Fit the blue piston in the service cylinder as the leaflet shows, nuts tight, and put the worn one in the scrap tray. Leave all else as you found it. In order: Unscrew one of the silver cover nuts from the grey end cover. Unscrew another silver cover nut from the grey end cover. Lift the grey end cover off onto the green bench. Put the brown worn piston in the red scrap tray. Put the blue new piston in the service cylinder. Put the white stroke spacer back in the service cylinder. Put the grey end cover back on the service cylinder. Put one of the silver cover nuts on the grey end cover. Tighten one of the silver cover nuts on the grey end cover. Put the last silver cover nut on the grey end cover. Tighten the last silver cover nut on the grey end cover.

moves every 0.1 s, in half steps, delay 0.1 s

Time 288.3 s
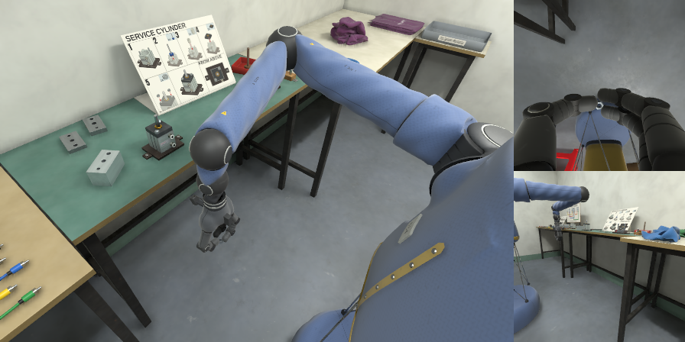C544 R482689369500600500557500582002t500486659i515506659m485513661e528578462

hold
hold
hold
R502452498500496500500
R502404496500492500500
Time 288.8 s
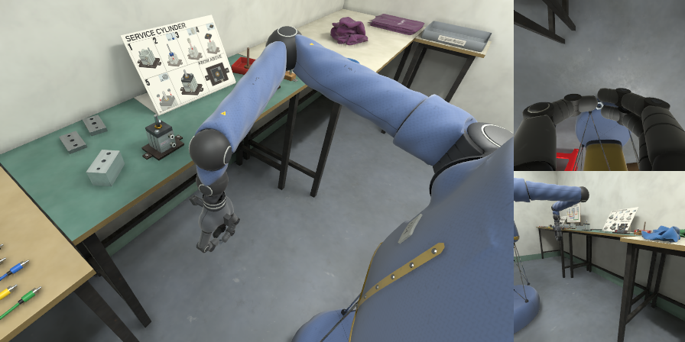C544 R482689368500600500557500582002t500486659i515506659m485513661e528578462

R502388496500492500500e520424498
R500390498502492500500
R498390500500492500500
R496390502500492498500
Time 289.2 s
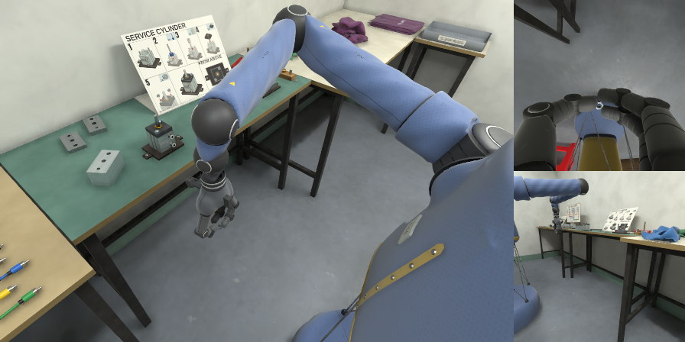C544 R482667368499600500552500586002t500486659i515506659m485513661e532563461

R493392509500492498500e528430495
R489394511500492498500e534422494
R484392520500492498500e539416492
R477398529500492498500e541420491
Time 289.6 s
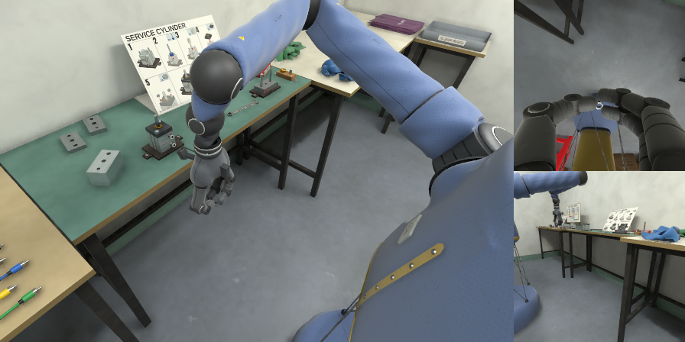C544 R480644371500600500546500589002t500486659i515506659m485513661e538546460

R470406539502492500500e541426491
R463414548502492500500e541430488
R456424559500492500500e550414478
R451436568500492500500e552402464
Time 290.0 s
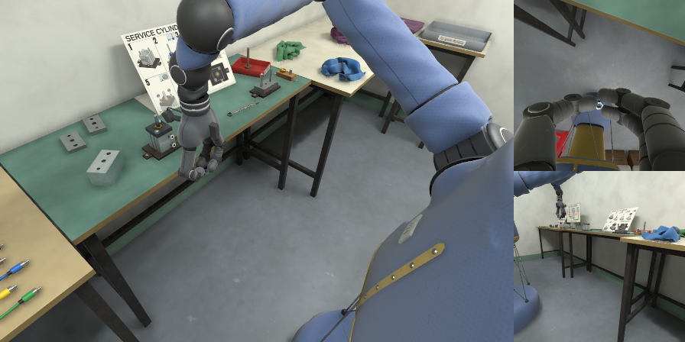C544 R474623380500600500541500591002t500486659i515506659m485513661e548529458

R446448574502494502500e545404453
R442462579502494502500e534416446
R440474581502492502500e520432445
R439482585502492502500e502464464
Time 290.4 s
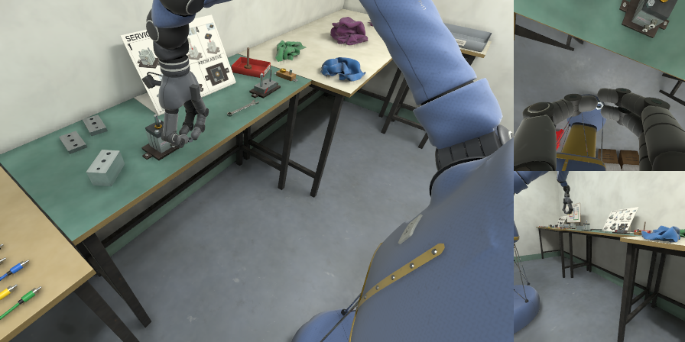C544 R462612396501600500535500594002t500486659i515506659m485513661e557508447

R437492587502494502500e484496484
R439502585502494502500e473514493
R439506583502494502500e467518492
R438506581502496502500e460522488
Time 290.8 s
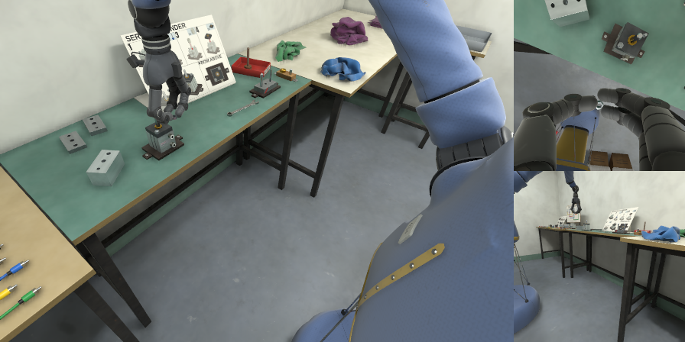C544 R448610416501600499530500595002t500486659i515506659m485513661e555504441

R439506583502496502500e456524485
R440508581502496502500e451536489
R446512574502496502500e447542494
R451520566
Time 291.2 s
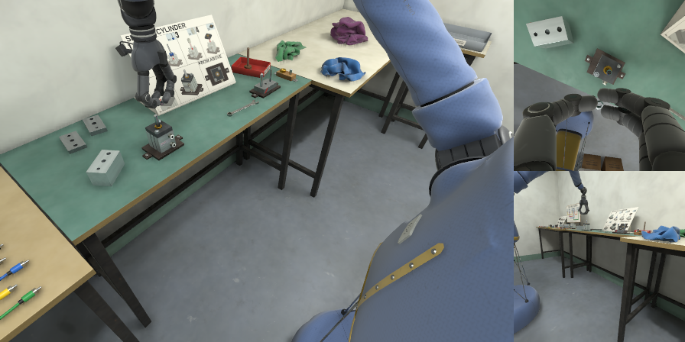C544 R435611435501600499527501596002t500486659i515506659m485513661e546509438

R463530548504498502500
R475536531
R488534515
R496528502
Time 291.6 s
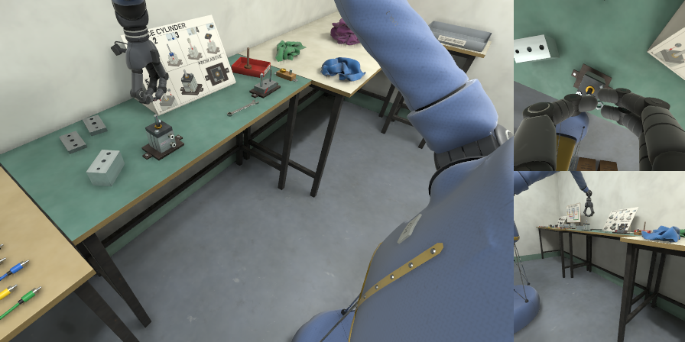C544 R426617447501600500525500597002t500486659i515506659m485513661e538515437

R500516498
hold
hold
hold
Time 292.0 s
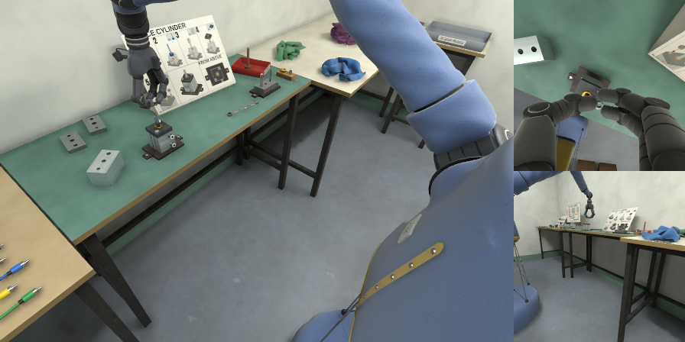C544 R425621448500600500525500597002t500486659i515506659m485513661e537517438

hold
R502512498
R504526498
R502534498
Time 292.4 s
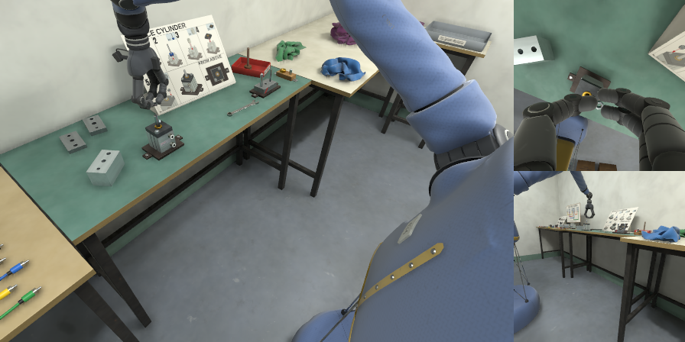C544 R425622448500600500525500597002t500486659i515506659m485513661e537518439

R502536498
R502534498
R502528498
R502520498
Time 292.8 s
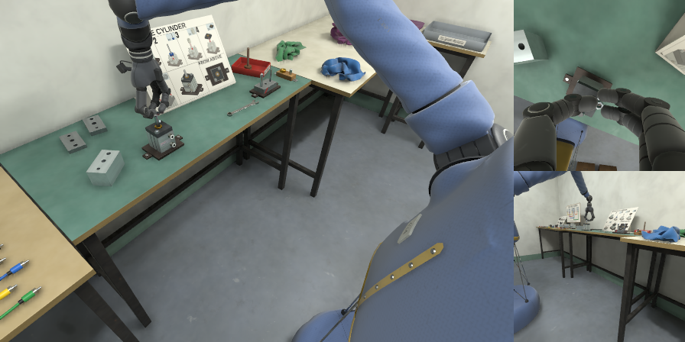C544 R426631448500600500525500597002t500486659i515506659m485513661e536522442

R502512498
R500504498
hold
hold
